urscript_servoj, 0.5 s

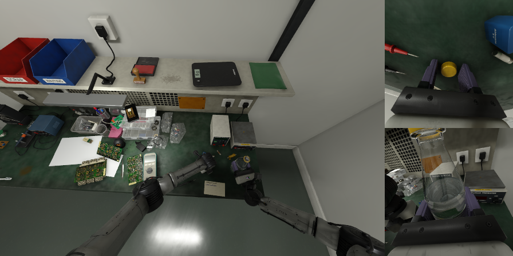R joints 10 52 -68 102 -86 -53 -49, 418 -262 159, 98 21 0, 21 -98 0, 57. L joints 33 -4 -72 58 31 -76 90, 416 -84 14, 0 0 -100, 50 -87 0, 46. Torso joints 523. Base. Head 0 60. Camera 227 0 875, 50 0 -87, 0 -100 0
servoj([0.1704, 0.9107, -1.1940, 1.7747, -1.4990, -0.9283, -0.8552]) # right
rq_move(101) # right
servoj([0.5775, -0.0757, -1.2555, 1.0076, 0.5441, -1.3181, 1.5726]) # left
rq_move(130) # left
set_torso([0.523])
set_base([0.000, 0.000, 0.0000])
set_head([0.0017, 1.0466])

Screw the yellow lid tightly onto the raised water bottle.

servoj([0.1709, 0.9113, -1.1933, 1.7761, -1.4978, -0.9277, -0.8563]) # right
rq_move(109) # right
servoj([0.5783, -0.0771, -1.2545, 1.0043, 0.5442, -1.3170, 1.5708]) # left
rq_move(146) # left
set_base([0.000, 0.000, -0.0002])
